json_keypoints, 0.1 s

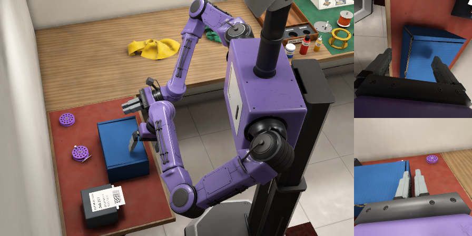R 504 -257 129, 94 17 -28, 20 -98 8, 14. L 437 -71 112, 32 -1 -95, 93 18 31, 94. Base. Camera 428 930 1429, -7 -65 -75, -100 8 3
{"right": {"points": [390.5, -277.8, 163.3, 500.2, -240.6, 127.8, 507.1, -273.5, 130.5]}, "left": {"points": [398.6, -70.3, 225.5, 489.7, -61.5, 129.2, 383.5, -81.5, 94.0]}, "base": [0.0, 0.0, 0.000]}

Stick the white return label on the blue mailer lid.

{"right": {"points": [413.0, -265.0, 181.1, 516.0, -233.3, 125.8, 523.8, -265.6, 132.1]}, "left": {"points": [376.1, -8.3, 206.0, 482.9, -5.7, 126.9, 383.4, -23.4, 74.2]}, "base": [-0.1, 0.0, 0.000]}
